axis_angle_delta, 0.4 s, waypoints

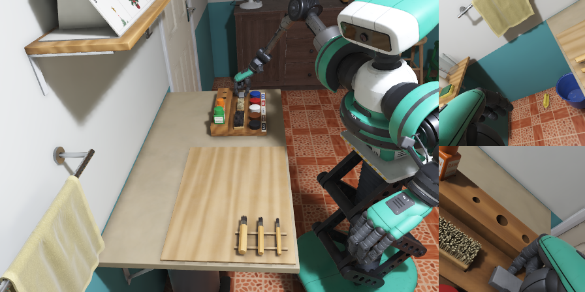R 262 -719 41, 3 -3 -100, 94 -35 4, 10, tips 15 30 124, 15 65 126, 7 45 63, -10 43 56, -22 42 50. L 334 419 263, 0 -1 -100, -100 2 0, 85, tips 15 3 125, 21 -97 125, 4 -97 125, -12 -97 122, -28 -98 106. Base. Camera 718 800 857, -17 -80 -58, -96 26 -8

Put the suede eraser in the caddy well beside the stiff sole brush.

right position: 0.1 -0.2 -0.6; rotation: 0.76 0.65 -0.01 2.0; gripper: 0.0; thumb: 0.2 2.1 -0.7; index: 0.4 -2.2 -0.8; middle: 0.0 0.0 0.0; ring: 0.0 0.0 0.0; little: 0.0 0.0 0.0
left position: 0.0 0.0 0.0; gripper: 8.5; index: 0.0 0.0 0.0; middle: 0.0 0.0 0.0; ring: 0.0 0.1 0.0
base: 0.0 0.0 0.0
